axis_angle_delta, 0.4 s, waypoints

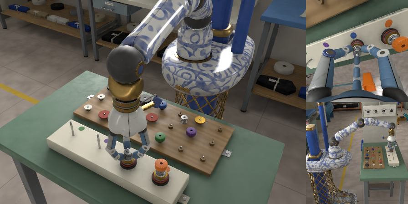R 668 87 960, 0 -1 -100, 76 65 0, 24, tips 0 -20 147, 17 10 146, -18 10 147. Base. Camera 1065 374 1498, -69 -38 -62, -50 87 2

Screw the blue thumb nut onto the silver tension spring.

position: -0.5 -0.1 2.1; rotation: 0.00 0.00 1.00 3.0; gripper: 3.9; thumb: 0.0 -0.7 0.0; index: 0.7 0.4 0.0; middle: -0.6 0.4 0.0
base: 0.0 0.0 0.0
